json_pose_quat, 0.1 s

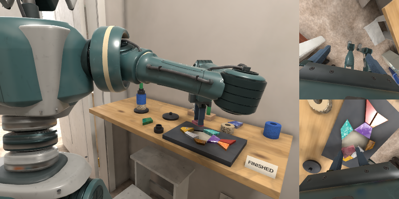R 228 -499 79, 0 0 -100, -99 -13 0, 40. L 340 220 172, 0 0 -100, 4 -100 0, 110. Base. Camera -443 -354 357, 96 8 -28, 9 -100 1
{"right": {"position": [0.228, -0.499, 0.079], "rotation": [0.001, 0.751, -0.661, 0.002], "gripper": 0.040}, "left": {"position": [0.340, 0.220, 0.172], "rotation": [0.002, -1.000, -0.021, 0.000], "gripper": 0.110}, "base": [0.000, 0.000, 0.000]}

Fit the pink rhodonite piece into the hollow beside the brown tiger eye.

{"right": {"position": [0.207, -0.502, 0.075], "rotation": [0.001, 0.839, -0.544, 0.002], "gripper": 0.032}}
